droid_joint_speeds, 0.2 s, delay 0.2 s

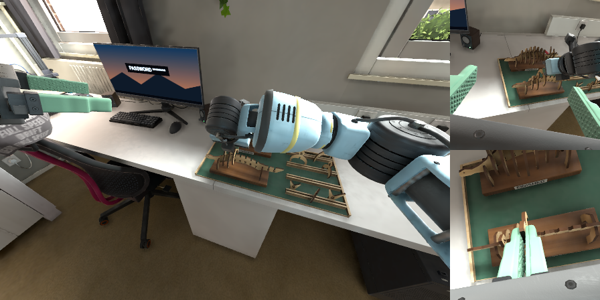R joints 125 16 -88 89 -126 96 94, 643 -74 854, 54 -23 -81, -39 -92 0, 4. L joints 93 52 -14 126 -97 75 14, 519 210 1083, 66 -66 -37, -71 -70 0, 110. Torso joints 273. Base. Camera 238 -7 1182, 76 -6 -65, -8 -100 0

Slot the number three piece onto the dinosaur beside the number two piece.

[-0.06, 0.01, -0.03, 0.03, -0.05, -0.03, 0.04, 1.00, 0.00, 0.00, 0.00, 0.00, 0.00, 0.00, 0.00, 0.00, 0.000, 0.000, 0.000, 0.00]
